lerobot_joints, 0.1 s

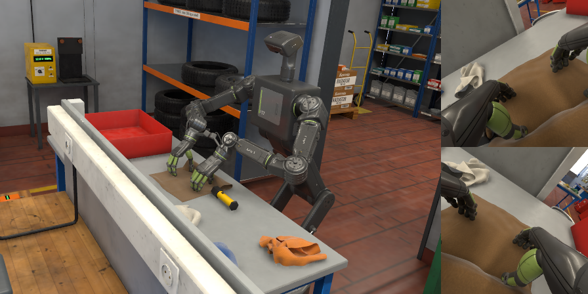R joints 54 35 -69 107 34 -72 67, 494 -68 868, -4 17 -98, 100 9 -3, 69, tips 15 6 125, 21 89 125, 4 91 125, -12 90 122, -27 91 109. L joints 51 35 -68 112 28 -81 77, 478 78 868, -2 -18 -98, -100 -9 4, 70, tips 15 -5 125, 21 -89 126, 4 -91 125, -13 -90 121, -27 -91 108. Torso joints 432. Base. Camera 1341 1493 1670, -52 -78 -36, -85 53 8
{"right_j1.pos": 53.7, "right_j2.pos": 34.6, "right_j3.pos": -69.3, "right_j4.pos": 107.4, "right_j5.pos": 34.2, "right_j6.pos": -72.1, "right_j7.pos": 66.7, "right_grip.pos": 72, "right_thumb_x.pos": 15.3, "right_thumb_y.pos": 5.6, "right_thumb_z.pos": 124.5, "right_index_x.pos": 21.3, "right_index_y.pos": 88.8, "right_index_z.pos": 125.4, "right_middle_x.pos": 3.8, "right_middle_y.pos": 90.8, "right_middle_z.pos": 124.8, "right_ring_x.pos": -12.5, "right_ring_y.pos": 89.8, "right_ring_z.pos": 121.6, "right_little_x.pos": -27.4, "right_little_y.pos": 91.0, "right_little_z.pos": 108.6, "left_j1.pos": 50.7, "left_j2.pos": 34.5, "left_j3.pos": -67.7, "left_j4.pos": 112.2, "left_j5.pos": 28.5, "left_j6.pos": -80.6, "left_j7.pos": 77.3, "left_grip.pos": 73, "left_thumb_x.pos": 14.8, "left_thumb_y.pos": -5.1, "left_thumb_z.pos": 124.8, "left_index_x.pos": 20.9, "left_index_y.pos": -89.0, "left_index_z.pos": 125.6, "left_middle_x.pos": 4.1, "left_middle_y.pos": -91.4, "left_middle_z.pos": 125.1, "left_ring_x.pos": -12.8, "left_ring_y.pos": -89.6, "left_ring_z.pos": 121.3, "left_little_x.pos": -27.3, "left_little_y.pos": -91.2, "left_little_z.pos": 108.4, "t1.pos": 432.2, "forward.pos": 0.0, "left.pos": 0.0, "turn_left.pos": 0.0}

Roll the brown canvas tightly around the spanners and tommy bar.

{"right_j1.pos": 53.5, "right_j2.pos": 34.6, "right_j3.pos": -69.3, "right_j4.pos": 107.2, "right_j5.pos": 34.6, "right_j6.pos": -72.1, "right_j7.pos": 66.5, "right_grip.pos": 85, "right_thumb_x.pos": 15.2, "right_thumb_y.pos": -0.4, "right_thumb_z.pos": 124.5, "right_index_x.pos": 21.3, "right_index_y.pos": 91.3, "right_index_z.pos": 125.4, "right_middle_x.pos": 3.9, "right_middle_y.pos": 101.8, "right_middle_z.pos": 124.9, "right_ring_x.pos": -12.5, "right_ring_y.pos": 92.2, "right_ring_z.pos": 121.6, "right_little_x.pos": -27.5, "right_little_y.pos": 94.1, "right_little_z.pos": 107.9, "left_j1.pos": 50.4, "left_j2.pos": 34.6, "left_j3.pos": -67.7, "left_j4.pos": 112.2, "left_j5.pos": 28.8, "left_j6.pos": -80.6, "left_j7.pos": 77.4, "left_grip.pos": 85, "left_thumb_x.pos": 14.8, "left_thumb_y.pos": 0.3, "left_thumb_z.pos": 123.8, "left_index_x.pos": 20.9, "left_index_y.pos": -91.9, "left_index_z.pos": 125.1, "left_middle_x.pos": 3.3, "left_middle_y.pos": -100.9, "left_middle_z.pos": 125.0, "left_ring_x.pos": -12.8, "left_ring_y.pos": -92.1, "left_ring_z.pos": 121.3, "left_little_x.pos": -27.4, "left_little_y.pos": -93.1, "left_little_z.pos": 107.7, "t1.pos": 432.0, "forward.pos": 0.1, "left.pos": 0.0, "turn_left.pos": 0.0}
